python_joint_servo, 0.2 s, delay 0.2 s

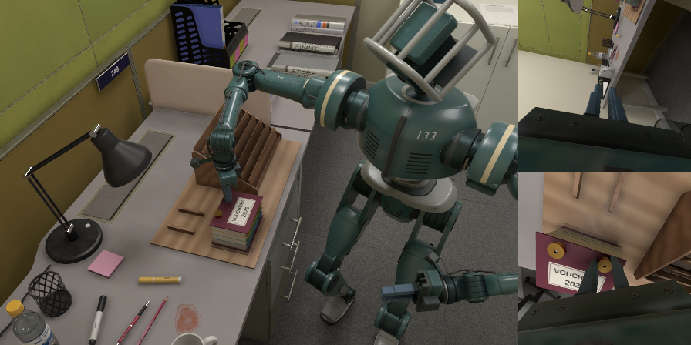R joints 28 88 -36 118 84 -83 66, 346 -407 116, 1 0 -100, -59 -81 0, 23. L joints 50 75 -101 127 -100 -29 61, 377 139 129, 64 -77 -8, -5 7 -100, 13. Torso joints 350. Base. Camera 1007 264 1047, -58 -47 -67, -62 78 -2
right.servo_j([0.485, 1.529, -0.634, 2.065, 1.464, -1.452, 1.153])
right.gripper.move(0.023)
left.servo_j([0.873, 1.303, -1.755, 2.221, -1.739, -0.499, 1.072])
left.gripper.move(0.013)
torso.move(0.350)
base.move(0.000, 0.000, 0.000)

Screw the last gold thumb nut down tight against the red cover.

right.servo_j([0.475, 1.528, -0.622, 2.059, 1.471, -1.460, 2.058])
right.gripper.move(0.000)
left.servo_j([0.873, 1.303, -1.755, 2.221, -1.739, -0.500, 1.071])
